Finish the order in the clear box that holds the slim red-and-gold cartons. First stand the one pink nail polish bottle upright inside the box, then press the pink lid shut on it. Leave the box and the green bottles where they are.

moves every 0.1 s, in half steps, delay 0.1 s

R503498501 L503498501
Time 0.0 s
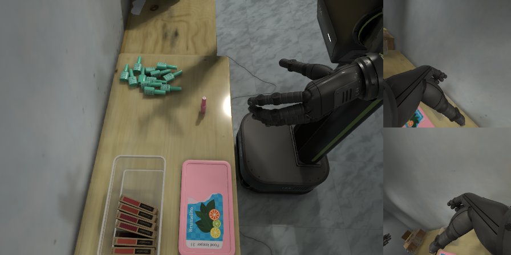C561 R512604419508495400400498492081t513490603i518589604m503590605r489590602l476588586e581640509 L535577313427543553559499581081t513510603i518411604m503411605r489410602l476412586e644589281

L500500506502502499500
L495504521510508498500
L485512551525516493500e475486490
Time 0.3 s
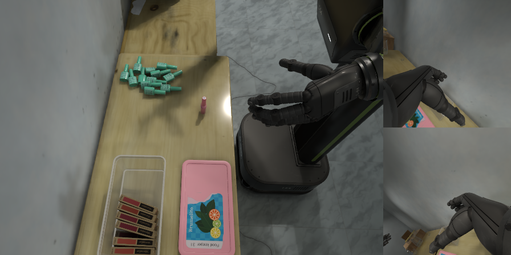C561 R512604419508495400400498492081t513490603i518589604m503590605r489590602l476588586e581640509 L535577313427543553559499581081t513510603i518411604m503411605r489410602l476412586e644589281

L474520589546528486500e453480484
L468526628570540477500e433476477
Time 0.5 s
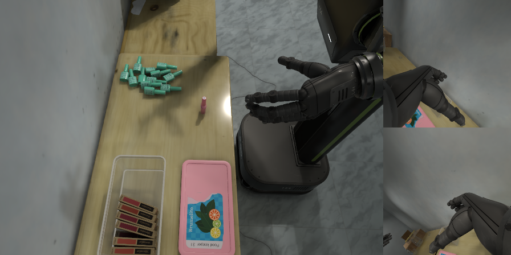C561 R512604419508496400400498492081t513490603i518589604m503590605r489590602l476588586e581640510 L534578315430542557561494579081t513510603i518411604m503410605r489410602l476412586e643589280

L466530661598548466500e406478474
L471528681625550452500e385488474
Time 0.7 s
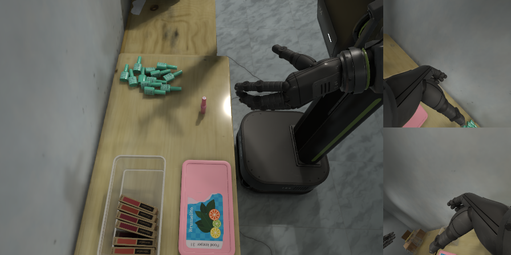C561 R512604419508495400400498492081t513490603i518589604m503590605r489590602l476588586e581640509 L532580324437535570567480571081t513510603i518411604m503410605r489410602l476412586e638587279

L476522687651546431500e368504474
L479514678673540410500e355528481
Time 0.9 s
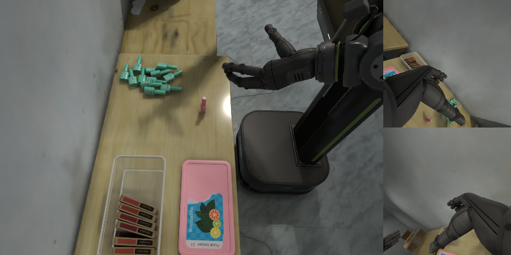C561 R512604419508495400400498492081t513490603i518589604m503590605r489590602l476588586e581640510 L529582339451518585572454551081t513510603i518411604m503410605r489410602l476412586e630585276

L468510652690528386500e354560488
R503500501 L451516613700512363500e358588499
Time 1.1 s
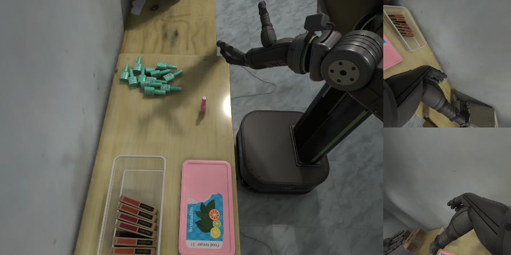C561 R512604419508495400400498492081t513490603i518589604m503590605r489590602l476588586e581640510 L528582354463487592563424515081t513510603i518411604m503410605r489410602l476412586e619586274

L429540570704498340500e374622512
L410582533701486320500
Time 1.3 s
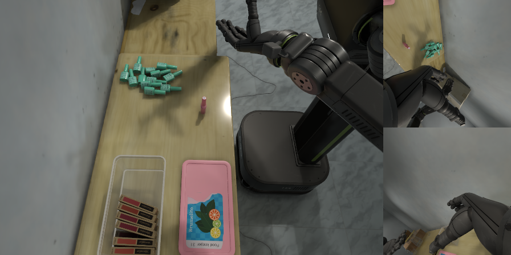C561 R512604419508495400400498492081t513490603i518589604m503590605r489590602l476588586e581640510 L525582364459454579534412467081t513510603i518411604m503410605r489410602l476412586e607592274

L403638503691476306500
L414692488680468300500
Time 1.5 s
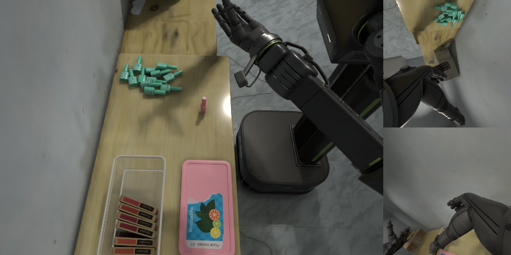C561 R512604419508496400400498492081t513490603i518589604m503590605r489590602l476588586e581640510 L517585367434444549498436423081t513510603i518411604m503410605r489410602l476412586e598602275

L446736487665462299500e502672555
L485758495647460304500e532658561
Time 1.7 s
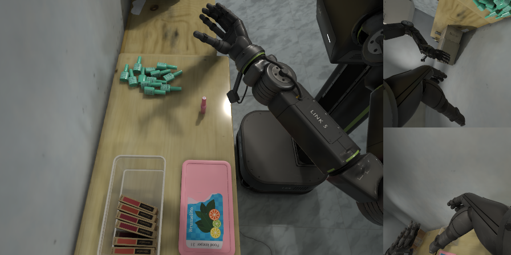C561 R511604419508496400400498492081t513490603i518589604m503590605r489590602l476588586e581640510 L508599366407470521482487402081t513510603i518411604m503410605r489410602l476412586e594616278

L526758507626462316500e553638561
L561738519607464334500e564618561
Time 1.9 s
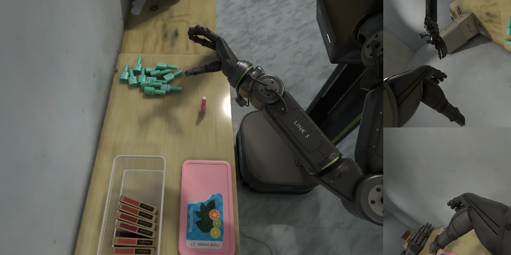C561 R512604419508496400400498492081t513490603i518589604m503590605r489590602l476588586e581640510 L504620364402517509498535407081t513510603i518411604m503410605r489410602l476412586e595629283

L579700527586470357500e566594554
L582654528567476386500e558570546
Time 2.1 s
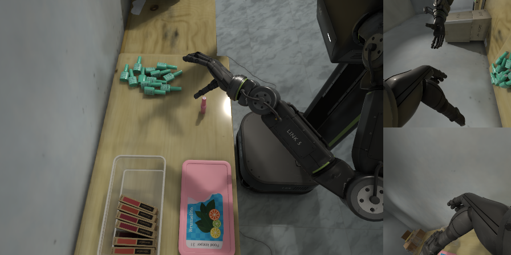C561 R512604419508496400400498492081t513490603i518589604m503590605r489590602l476588586e581640510 L508641365419558512529557423081t513510603i518411604m503410605r489410602l476412586e600639287

L570606525547482417500e545548534
L547564516529490448500e529528521
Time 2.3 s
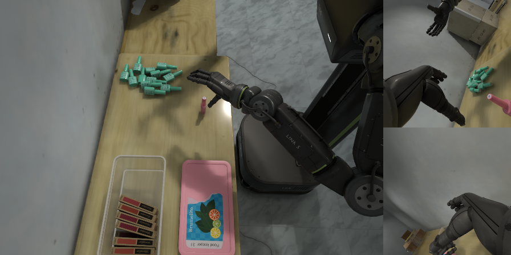C561 R512604419508496400400498492081t513490603i518589604m503590605r489590602l476588586e581640510 L515656368442578522554557439081t513510603i518411604m503410605r489410602l476412586e605645291

L525530510513494473500e513514510
Le504504505
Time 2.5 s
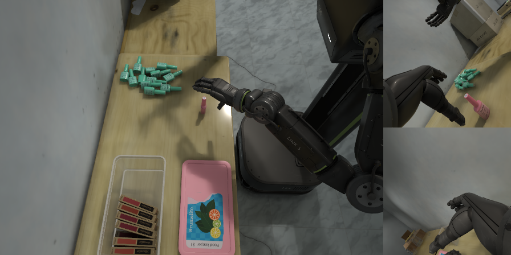C561 R512604419508495400400498492081t513490603i518589604m503590605r489590602l476588586e581640510 L520663370456585529567552447081t513510603i518411604m503410605r489410602l476412586e608648294

L504502500
hold
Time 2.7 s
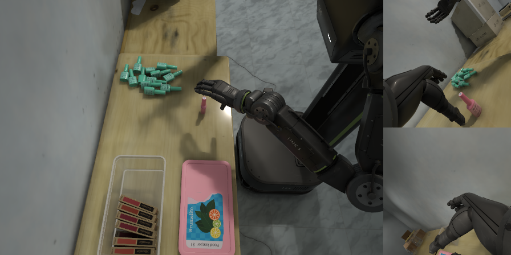C561 R512604419508495400400498492081t513490603i518589604m503590605r489590602l476588586e581640510 L522664370460586530569550449081t513510603i518411604m503410605r489410602l476412586e609649294

hold
hold
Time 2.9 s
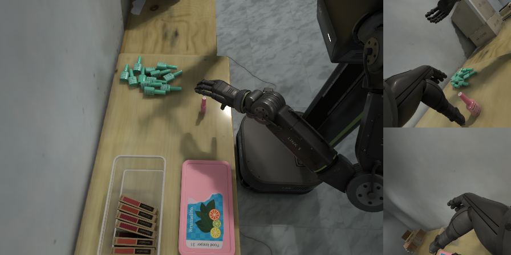C561 R512604419508495400400498492081t513490603i518589604m503590605r489590602l476588586e581640510 L522664370460587530570550449081t513510603i518411604m503410605r489410602l476412586e609649294

hold
hold
L503498501
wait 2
L501502502t500496501i500504501m500504500r500505500l500503502
L499506503t500490501i500510501m500510500r500510500l500507504
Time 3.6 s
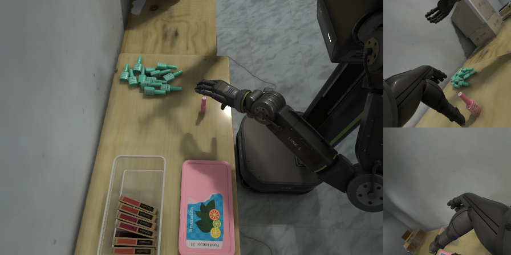C561 R512604419508495400400498492081t513490603i518589604m503590605r489590602l476588586e581640510 L522664370460587530570550448081t513510603i518411604m503410605r489410602l476412586e609649294

L496512506t500489501i500512501m500512500r500512500l500509504
L495516508t500487500i500512500m500512500r500512500l501510504
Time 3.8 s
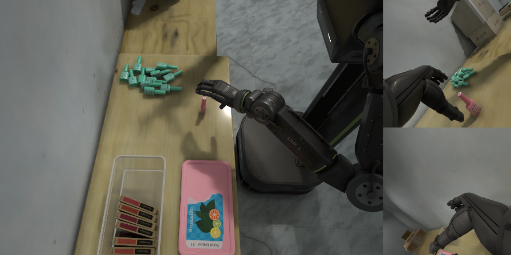C561 R512604419508495400400498492081t513490603i518589604m503590605r489590602l476588586e581640510 L522665370460587530570550448073t513504605i518419606m503417605r490417602l476417588e609649294

L493520509t500489500i500511500m500512500r500512500l501509503
L493522509t500489500i500511500m500512500r500512500l500509501
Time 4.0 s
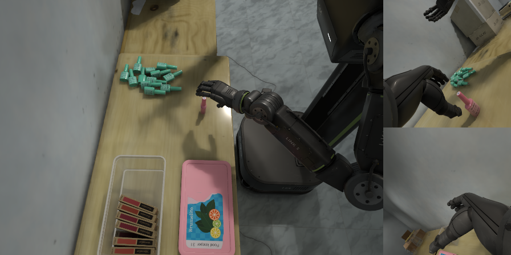C561 R512604419508495400400498492081t513490603i518589604m503590605r489590602l476588586e581640510 L521666371460587530569550448059t513496605i518426606m503425605r490425602l477423591e609650295

L491522510t500496500i500501500m500501500r500506500
L491520510t500492500i500503500m500501500r500505500l500506500
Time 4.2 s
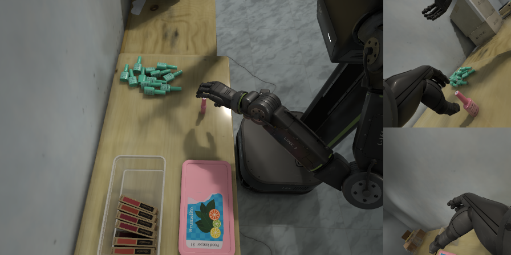C561 R512604419508495400400498492081t513490603i518589604m503590605r489590602l476588586e581640510 L520668372460587530570550448045t513490605i518433606m503432605r490432602l477429592e608651296

L493518509t500497500i500503500m500504500l500502500
L494518507t500497500m500505500l500502500
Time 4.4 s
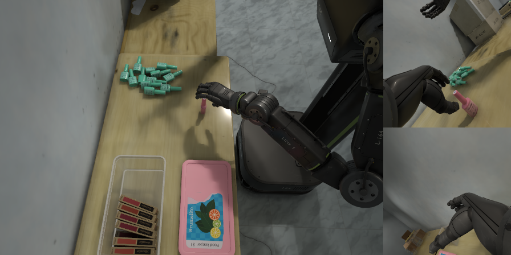C561 R512604419508495400400498492081t513490603i518589604m503590605r489590602l476588586e581640510 L519670373460587530570550448043t513487605i518432606m503430605r490434602l477432592e608652297

L494516507i500501500m500501500l500501500
L494516507t500494499i500504499m500501499
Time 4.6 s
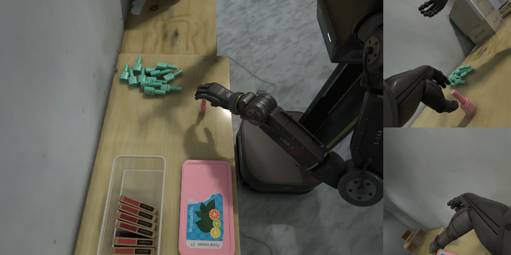C561 R512604419508495400400498492081t513490603i518589604m503590605r489590602l476588586e581640510 L519671373460587530569550448039t513486605i518435606m503435605r490435602l477433592e608653298

L494516507t500499500i500501500m500501500
L494516507t500501500m500502500
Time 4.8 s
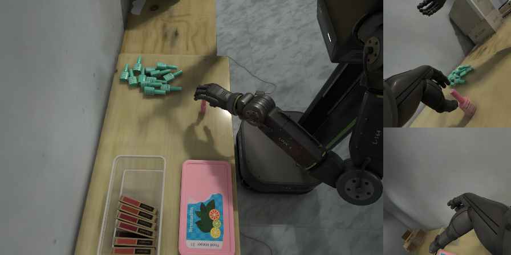C561 R512604419508495400400498492081t513490603i518589604m503590605r489590602l476588586e581640510 L518672374460587530569550448035t513483604i518437605m503434605r490435602l477433592e607654299

L494516507
L493516505
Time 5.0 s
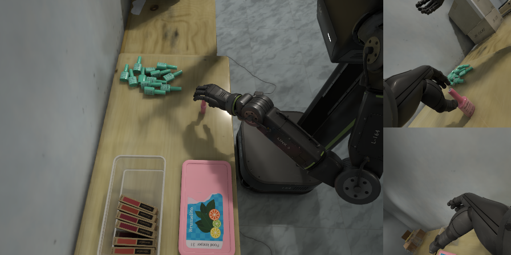C561 R512604419508495400400498492081t513490603i518589604m503590605r489590602l476588586e581640510 L517674374460587530570550448036t513485604i518436606m503435605r490435602l477433592e607654300

L495512504
L497510503
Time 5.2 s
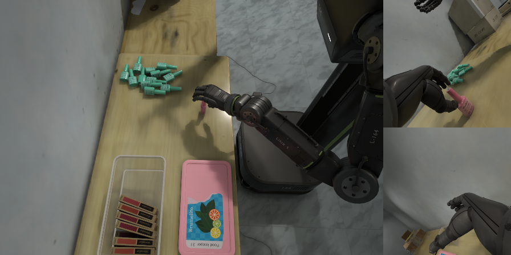C561 R512604419508495400400498492081t513490603i518589604m503590605r489590602l476588586e581640510 L517675375460587530570550448037t513485604i518436606m503436605r490435602l477433592e607655301

L499506503
hold
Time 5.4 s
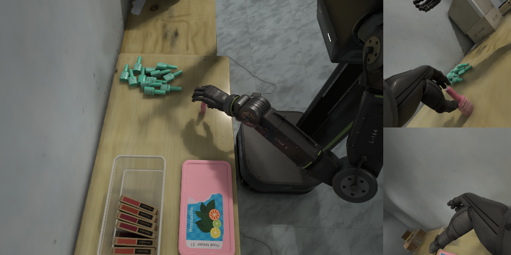C561 R512604419508495400400498492081t513490603i518589604m503590605r489590602l476588586e581640510 L516676375460587530570550448037t513486604i518436606m503436605r490435602l477433592e606655301

hold
Lt500497500i500504500m500503500r500503500l500503500
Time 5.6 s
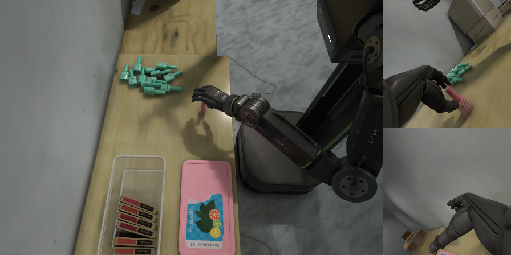C561 R512604419508495400400498492081t513490603i518589604m503590605r489590602l476588586e581640510 L516676375460587530569550448037t513486604i518436606m503436605r490435602l477433592e606655301

Lt500495500i500506500m500505500r500505500l500505500
Li500506500m500505500r500505500l500505500
Lt500496500i500506500m500505500r500505500l500505500
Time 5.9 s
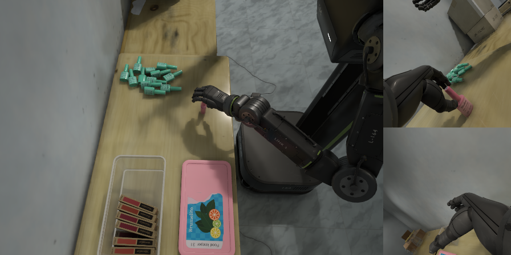C561 R512604419508495400400498492081t513490603i518589604m503590605r489590602l476588586e581640510 L516676375460587530569550448032t513483605i518439606m503438605r490438602l477436592e606655301

Lt500496500i500506500m500505500r500505500l500505500
Lt500496500i500506500m500505500r500505500l500505500
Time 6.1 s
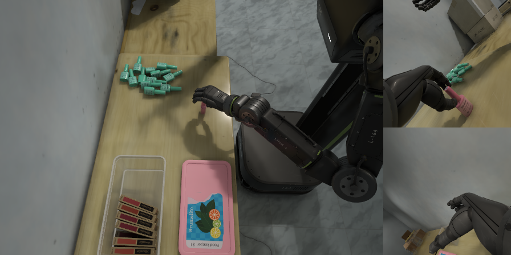C561 R512604419508495400400498492081t513490603i518589604m503590605r489590602l476588586e581640510 L516676375460587530570550448026t513481605i518443606m503441605r490441602l477439592e606655301

Lt500496500i500506500m500505500r500505500l500505500
Lt500496500i500506500m500505500r500505500l500505500
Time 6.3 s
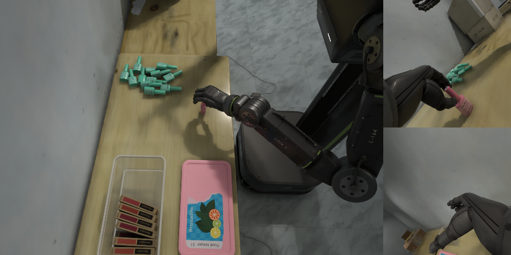C561 R512604419508495400400498492081t513490603i518589604m503590605r489590602l476588586e581640510 L516676375460587530570550448020t513479605i518447606m503445605r490444602l477442592e606655301

Lt500496500i500507500m500505500r500505500l500505500
Lt499500500i500502499m500505500r500505500l500505500
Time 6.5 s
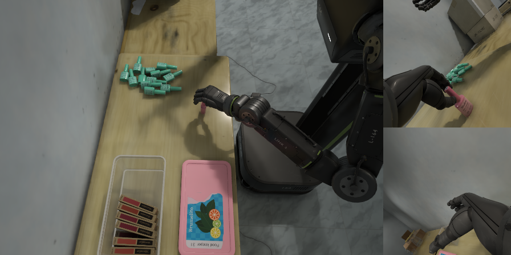C561 R512604419508495400400498492081t513490603i518589604m503590605r489590602l476588586e581640510 L516676375460587530570550448016t513477605i518449606m503448605r490447602l477445592e606655301

Lm500505500r500505500l500505500
Lm500505500r500505500l500505500
